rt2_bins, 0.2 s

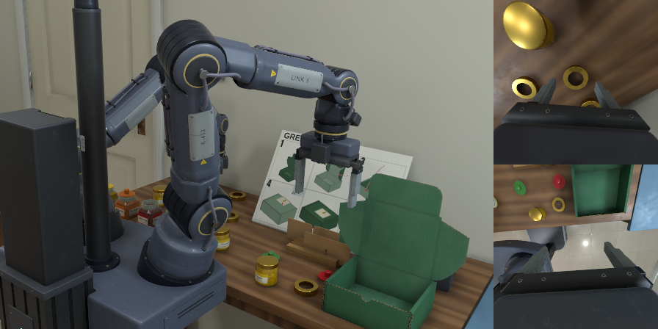R 230 -399 292, 0 0 -100, 0 -100 0, 110. L 586 178 53, 0 0 -100, 71 71 0, 76. Base. Camera -708 -857 686, 78 54 -31, 58 -81 4

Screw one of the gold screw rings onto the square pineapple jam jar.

0 128 128 128 128 128 128 0 128 128 126 128 128 128 78 128 128 128
